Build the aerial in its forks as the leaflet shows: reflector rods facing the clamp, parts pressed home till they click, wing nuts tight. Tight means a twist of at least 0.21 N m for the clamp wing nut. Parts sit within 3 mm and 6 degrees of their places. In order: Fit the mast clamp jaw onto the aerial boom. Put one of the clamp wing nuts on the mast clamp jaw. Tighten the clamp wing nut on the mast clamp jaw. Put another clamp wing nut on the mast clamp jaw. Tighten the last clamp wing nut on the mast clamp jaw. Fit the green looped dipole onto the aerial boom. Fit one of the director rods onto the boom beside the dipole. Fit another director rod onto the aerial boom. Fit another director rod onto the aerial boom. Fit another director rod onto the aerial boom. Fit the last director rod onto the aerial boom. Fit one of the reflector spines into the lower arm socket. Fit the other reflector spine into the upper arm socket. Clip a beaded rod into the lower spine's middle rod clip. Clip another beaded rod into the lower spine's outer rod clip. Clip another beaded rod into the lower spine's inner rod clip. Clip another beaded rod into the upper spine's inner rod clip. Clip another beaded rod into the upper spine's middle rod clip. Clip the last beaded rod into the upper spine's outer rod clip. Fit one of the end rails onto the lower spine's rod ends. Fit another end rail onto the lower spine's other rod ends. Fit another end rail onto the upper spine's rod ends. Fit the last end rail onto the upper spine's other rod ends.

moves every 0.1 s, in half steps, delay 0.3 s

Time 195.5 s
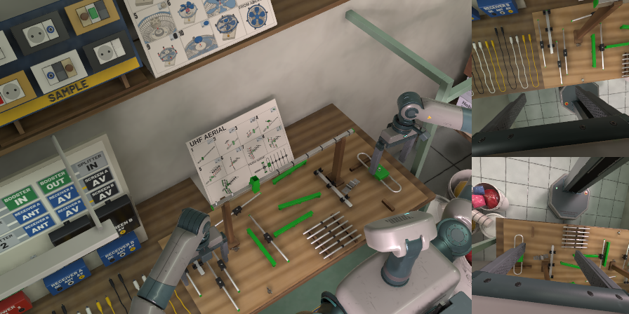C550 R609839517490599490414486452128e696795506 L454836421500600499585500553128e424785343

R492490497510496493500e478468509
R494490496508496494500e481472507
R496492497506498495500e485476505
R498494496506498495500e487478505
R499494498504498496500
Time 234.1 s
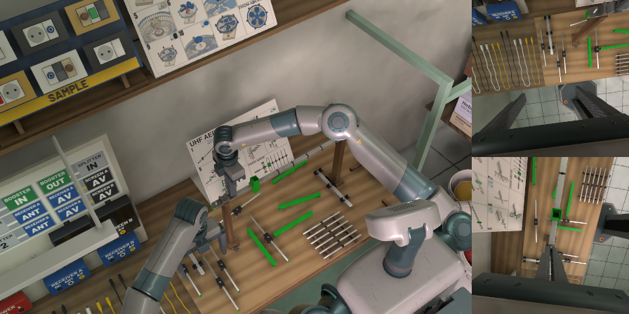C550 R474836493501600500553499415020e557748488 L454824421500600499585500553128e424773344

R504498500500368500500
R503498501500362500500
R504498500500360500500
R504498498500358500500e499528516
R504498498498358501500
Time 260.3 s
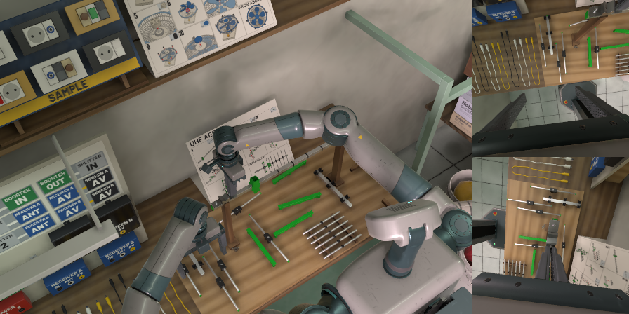C550 R474836493500600500447500585002e560766500 L454824421500600499585500553128e424773344

R503496501500586500500
R504498500501618502500
R504496500503630501500
R504496500503632501500
R502496499501632502500e491476482
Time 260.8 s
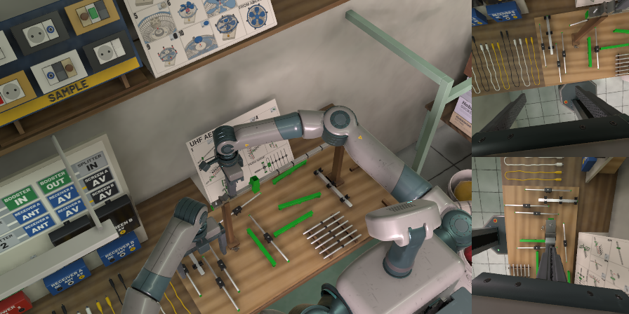C550 R474836493500600500466500594002e560766500 L454824421500600499585500553128e424773344

R502496499500632500500
R504496500502634499500
R504496500502634499500
R504496500503634501500
R504496500503632501500
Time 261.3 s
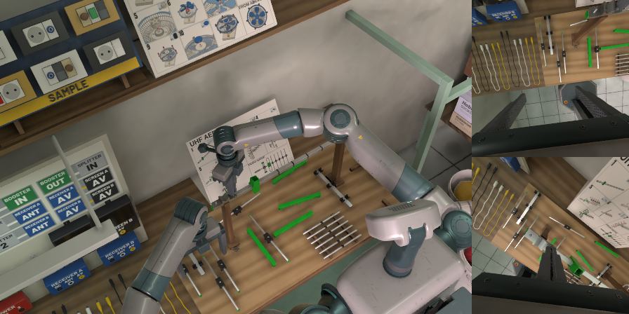C550 R474836493500600500565500576002e559760497 L454824421500600499585500553128e424773344

R504496500502632499500
R504496498502632499500
R504498498502634499500
R504496498502634499500
R504496500502628499500
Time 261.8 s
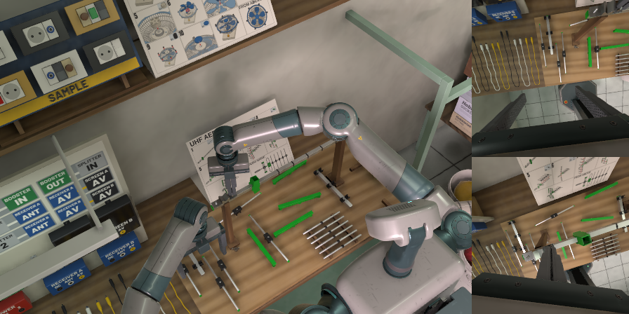C550 R474836493501600500600499498002e559756494 L454824421500600499585500553128e424773344

R504496500502592499500
R504498498500488500500
hold
hold
hold
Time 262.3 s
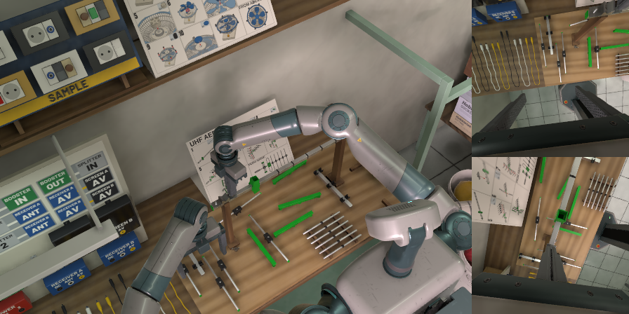C550 R474836493501600499560499420002e558751490 L454824421500600499585500553128e424773344

hold
R504498500500504500500
R504498500500510500500
R504498500500510500500
hold
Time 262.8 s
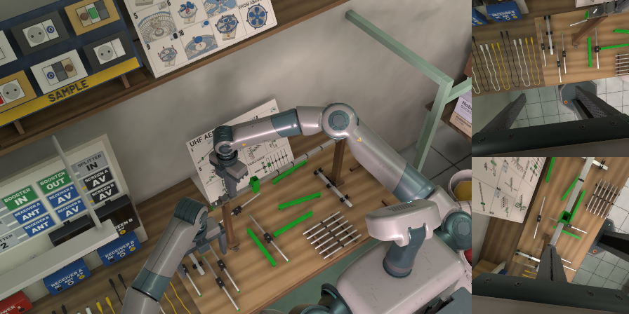C550 R474836493501600499573499432002e558752491 L454824421500600499585500553128e424773344

hold
hold
R504498498500502500520
R504498498500498500500
hold
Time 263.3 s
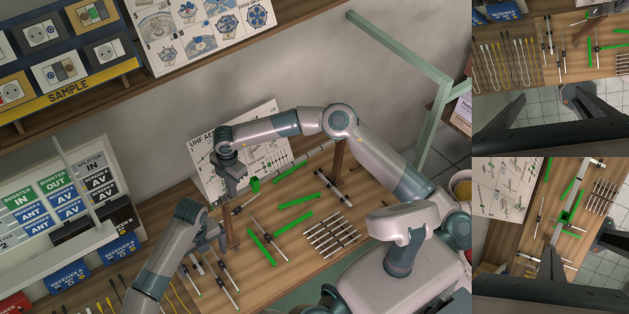C550 R474836493501600499571499429002e558752491 L454824421500600499585500553128e424773344

R504494500500496500500
R504484500501496502500
R508472498501494502500
R516462496504486503500
R526460494506478504500
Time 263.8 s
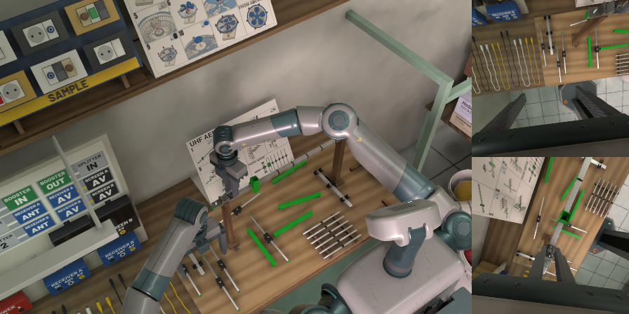C550 R474836493501600499572499431022e558752491 L454824421500600499585500553128e424773344

R533470490508468507500
R534482487509460509500
R531498482509454509500
R526506480511454508500
R520516478511454508500
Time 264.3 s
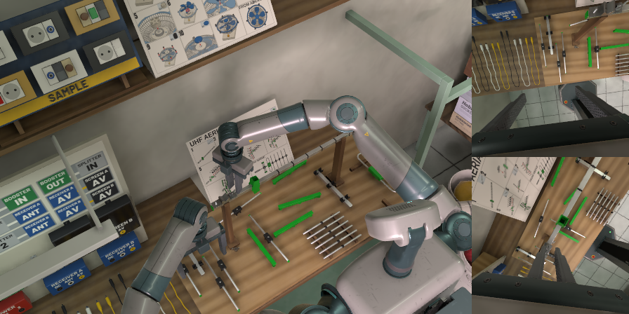C550 R478830492498600503581504442022e563746492 L454824421500600500585500553128e424773344

R516520478513454507500
R512524480513454507500
R510528479512454505500
R510532479510452506500
R508534480510452506500
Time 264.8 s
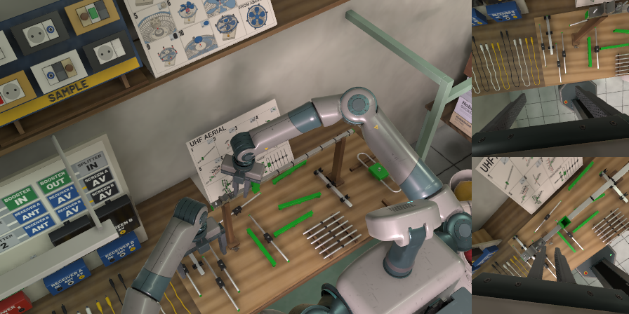C550 R482832488490599510595512473022e570742496 L454824421500600500585500553128e424773344

R505536484511454508500
R505538484513454507500
R503540483513454507500e499512507
R503540483513454507500e497516508
R501542484513454507500e496520511
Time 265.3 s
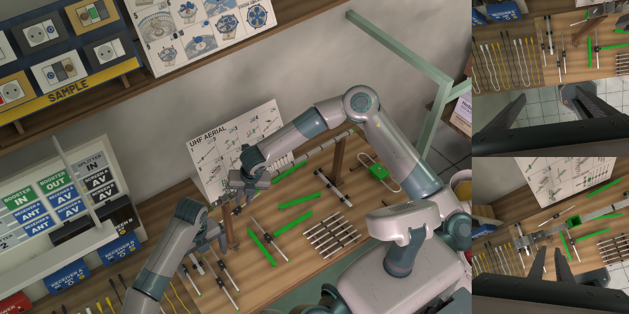C550 R483840484481597513598518508022e573743498 L454824421500600499585500553128e424773344

R501542484512454505500e497526515
R499544485512452505500e497528515
R498546487512454505500
R498550487513454507500
R497550486513454507500
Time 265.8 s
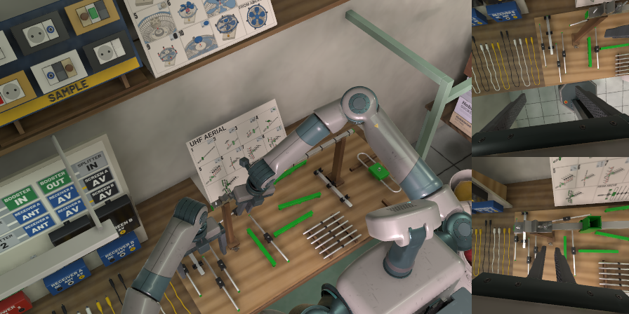C550 R483850481471595514587520546022e572747501 L454824421500600500585500553128e424773344

R496552484513452507500
R495554487513454507496
R494556488513454507500
R494558488511454508500e488544513
R494560488513454507500
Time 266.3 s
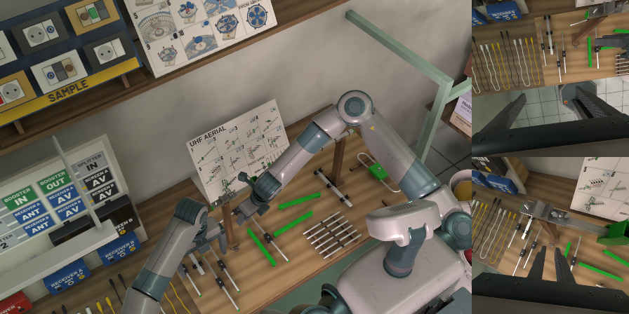C550 R481860478464592512567517572022e572753503 L454824421500600500585500553128e424773344

R493562490513454507500
R491566491513454507500
R488570495513454507500
R487574497513454507500
R487576500514454506500e493580517
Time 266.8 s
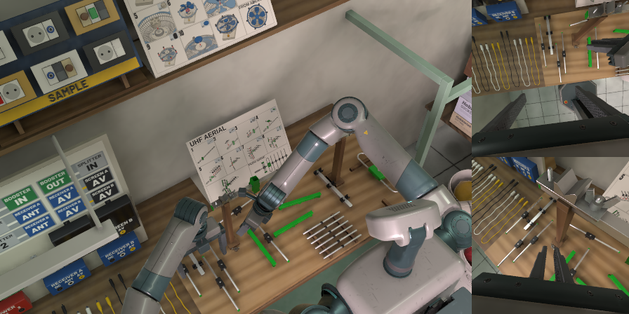C550 R479873476456590506538512592018e569762506 L454824421500600500585500553128e424773344

R484576504514456506500e496588518
R481574507513460507500e501598520
R484560508510468506500e499576512
R489542505507478505500
R495522503505488502500
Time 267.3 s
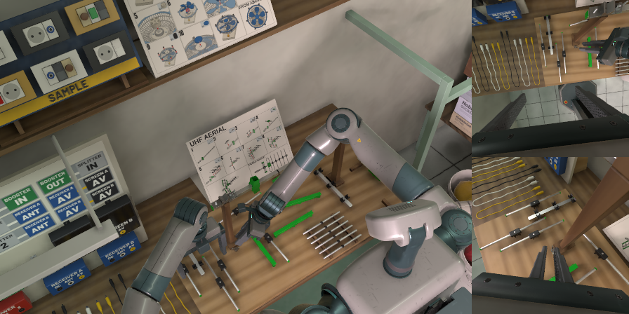C550 R475891476452587498502503600018e568780510 L454824421500600500585500553128e424773344

hold
hold
hold
hold
hold
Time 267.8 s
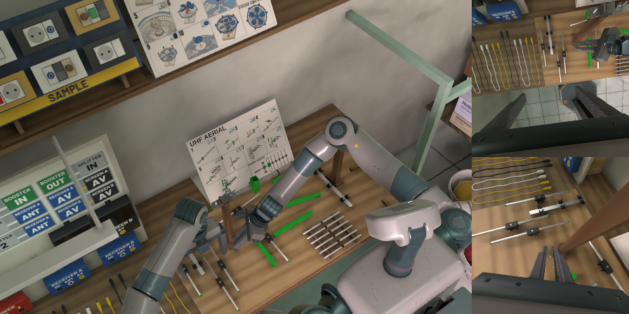C550 R473897477451587497492499600018e567786510 L454824421500600500585500553128e424773344

hold
R502508499499498503500
R500520500499496503500e509536509
R501536502e510560511
R501544502498498501500
R503544501
R503534501
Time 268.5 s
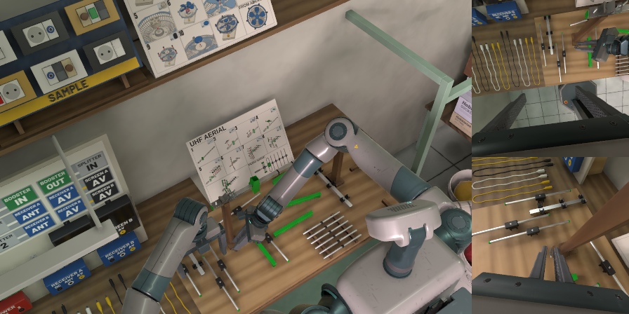C550 R473899477450586496491500600018e568789511 L454824421500600500585500553128e424773344

R502518499
R504508498
R504506498500500500482
hold
hold
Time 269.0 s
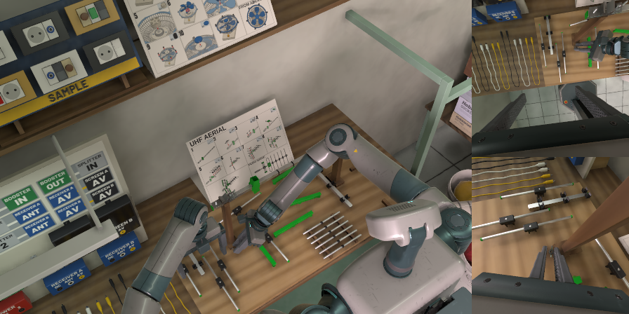C550 R473906478450586495490500600018e569798512 L454824421500600500585500553128e424773344

hold
hold
hold
hold
hold
R501490502
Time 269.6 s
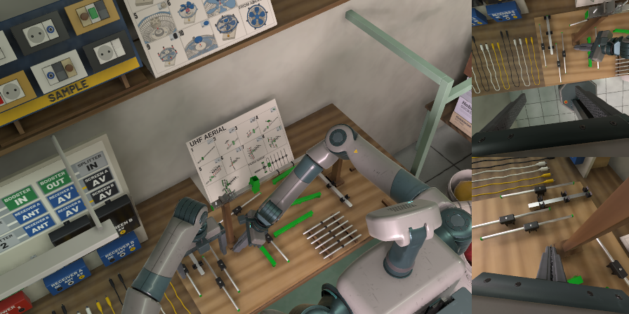C550 R473906477450586495490501600002e569798512 L454824421500600499585500553128e424773344

R503476501
R505450497500498500500
R509424491500496500500e503436501
R515400481501490502500e506410499
R519384475503486501500
R518372473503482501500
R513366478502480499500e515380486
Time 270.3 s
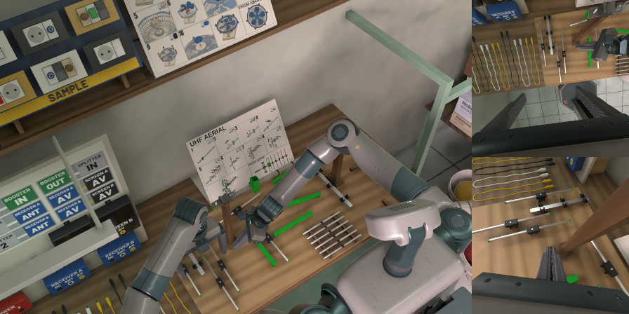C550 R473898477450586494489500599002e570793513 L454824421500600499585500553128e424773344

R503364485502478499500e518386482
R494362492502478499500
R484364499500476500500
R479364506498476501500
R474366511496474502500
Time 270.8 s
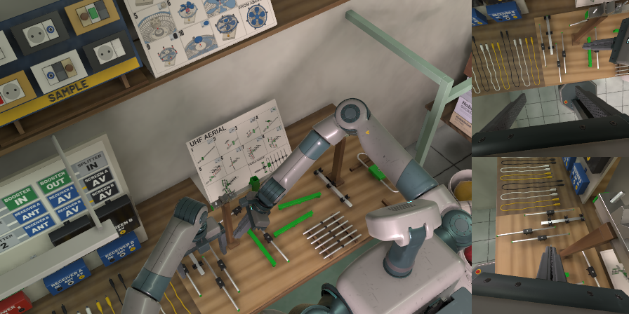C550 R475871473450586489476498597002e573769511 L454824421500600499585500553128e424773344

R471368514496474502500
R468380521496474502500
R466396526498476501500
R463424537497480499500
R464450543499484498500
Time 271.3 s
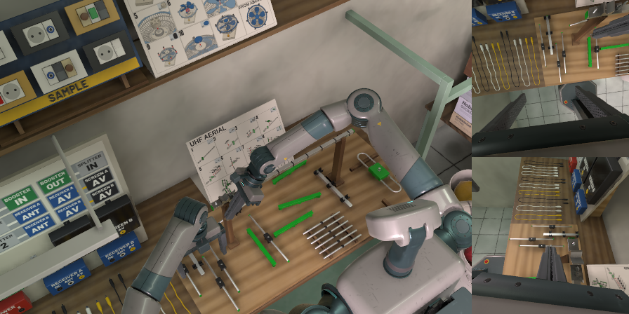C550 R470843475453586480459499591002e580761512 L454824421500600499585500553128e424773344

R469478540499490498500
R480492531500494500500
R490498516
hold
hold
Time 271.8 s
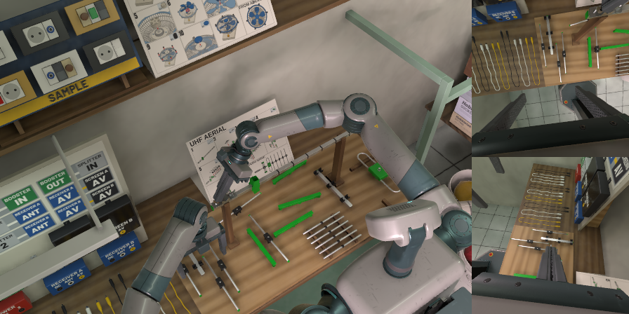C550 R462830483457586473448501585002e576766512 L454824421500600499585500553128e424773344

hold
hold
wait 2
R504500500
R504504500503500501500
R504508500
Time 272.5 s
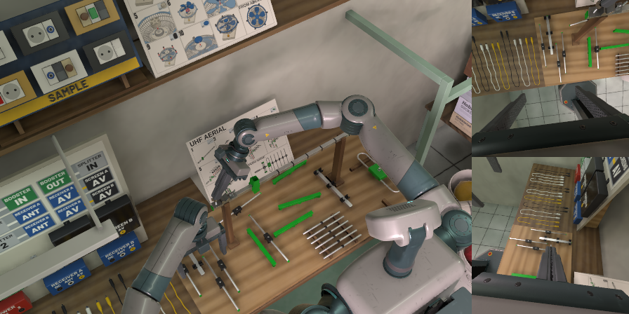C550 R461830484457586472447501585002e575767512 L454824421500600499585500553128e424773344

R504510498
R502510499
R502512499
R504512498
R504512498
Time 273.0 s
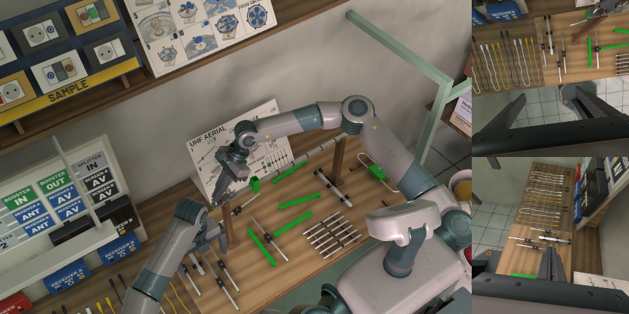C550 R461832485457586473447500585002e575767512 L454824421500600499585500553128e424773344

R504514500
R504498498500500500500
hold
hold
R504494498500500500500
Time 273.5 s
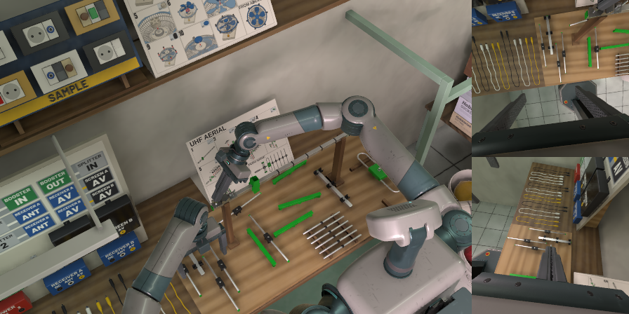C550 R461833485456586473447499585002e575769512 L454824421500600500585500553128e424773344

R504494498
hold
hold
R504494500
R504490500
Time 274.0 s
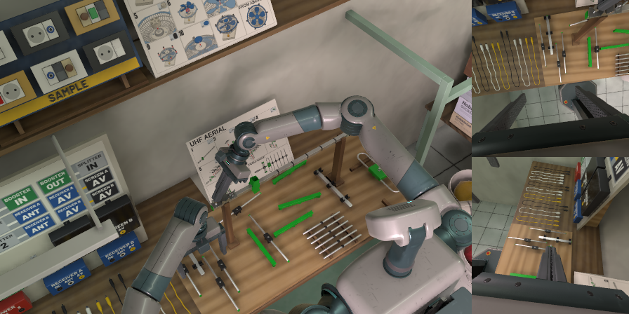C550 R461833485457586474447499585002e575768512 L454824421500600499585500553128e424773344

R504484498
R504482498
R504484498
hold
hold
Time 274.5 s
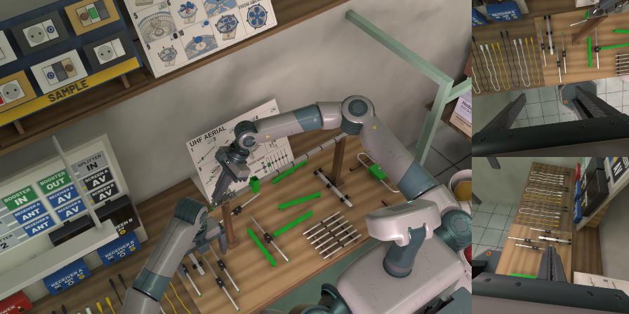C550 R461832485457586473447500585002e575768512 L454824421500600499585500553128e424773344

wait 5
R502502499
R502508499
R502510499
R504512498
R504510498
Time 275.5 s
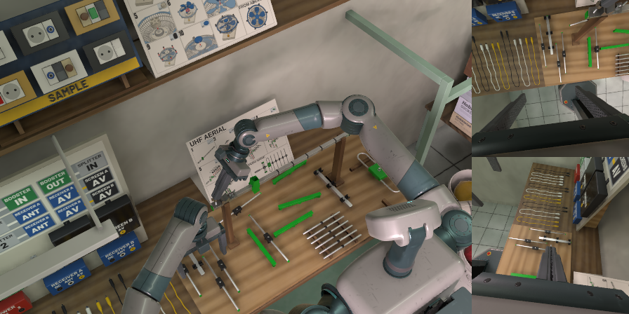C550 R461830485457586473447500585002e575768512 L454824421500600499585500553128e424773344

R504510500
R504510500
R504514500
R502498499500500500500
R504498500
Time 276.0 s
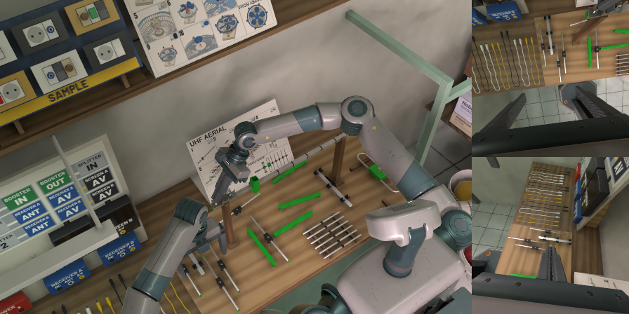C550 R460833484456586473447500585002e575769512 L454824421500600500585500553128e424773344

R504498500501500497500
hold
hold
hold
hold
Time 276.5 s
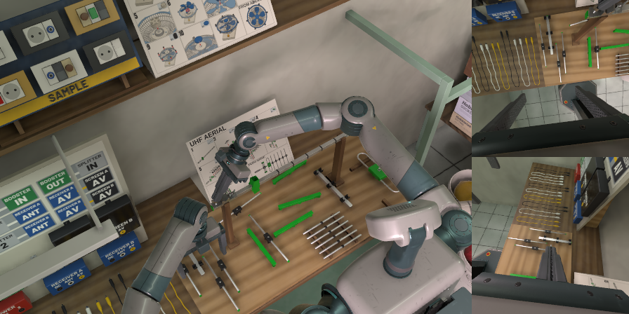C550 R460833484456586473447500585002e575769512 L454824421500600499585500553128e424773344

R502500499
R502502499
R504504498
R504506498
hold
hold
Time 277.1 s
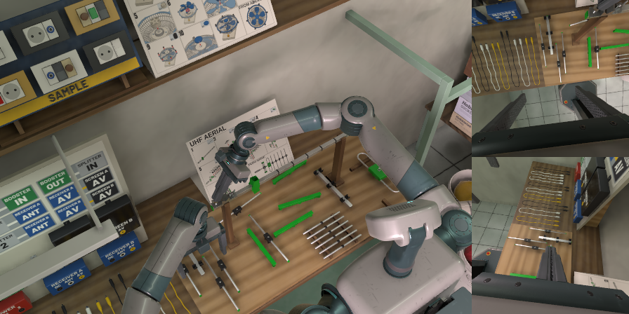C550 R461833485457586473447500585002e575769512 L454824421500600499585500553128e424773344

R504502498
R504502498
R504504498
R502506499
R502506499
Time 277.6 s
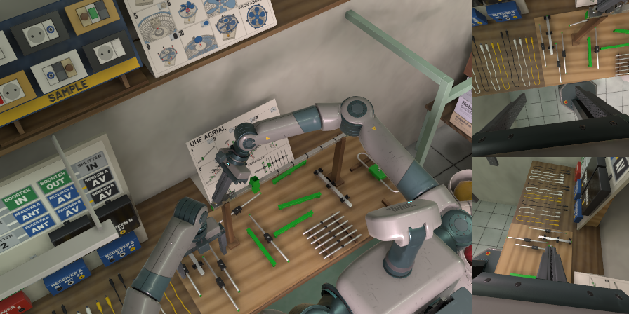C550 R461834485457586474447500585002e575769512 L454824421500600499585500553128e424773344

R502506499
R504506498500500500500
hold
R502504499
hold
hold
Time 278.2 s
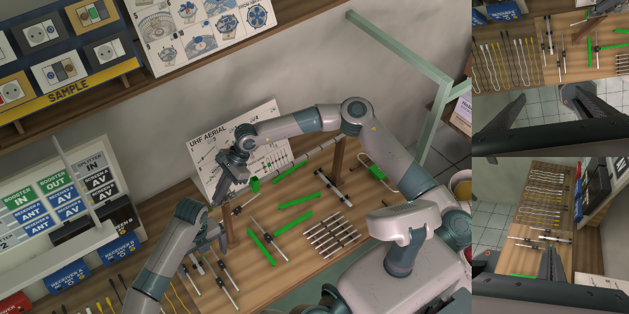C550 R461835485457586473447500585002e575770512 L454824421500600500585500553128e424773344

hold
R504504500
hold
R506504499
R505504497
R504504496
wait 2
R503502496
R501504497
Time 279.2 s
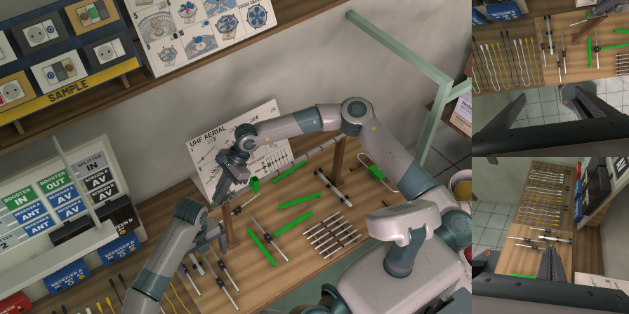C550 R461835484456586474447499585002e575770512 L454824421500600499585500553128e424773344

hold
R499504498
hold
R498504501
R501504502
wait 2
